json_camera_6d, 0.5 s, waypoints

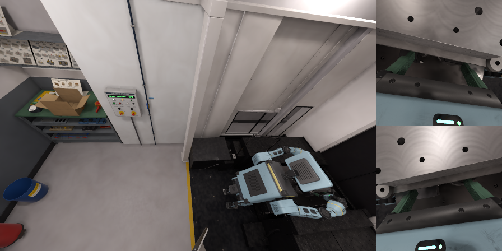R 1546 798 1489, -9 6 99, 100 -2 10, 110. L 1522 583 1663, 0 96 30, -99 3 -10, 110. Base. Camera 2476, 11 -62 -78
{"right": {"position": [1.546, 0.798, 1.489], "rotation": [-0.022, -0.998, 0.055, 0.995, -0.016, 0.096], "gripper": 0.110}, "left": {"position": [1.522, 0.583, 1.663], "rotation": [0.104, 0.294, -0.950, -0.995, 0.033, -0.099], "gripper": 0.110}, "base": [0.000, 0.000, 0.000]}

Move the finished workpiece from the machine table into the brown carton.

{"right": {"position": [1.544, 0.788, 1.497], "rotation": [-0.022, -0.998, 0.055, 0.995, -0.016, 0.096], "gripper": 0.110}, "left": {"position": [1.523, 0.595, 1.655], "rotation": [0.104, 0.296, -0.950, -0.995, 0.032, -0.098], "gripper": 0.110}, "base": [0.000, 0.000, 0.000]}
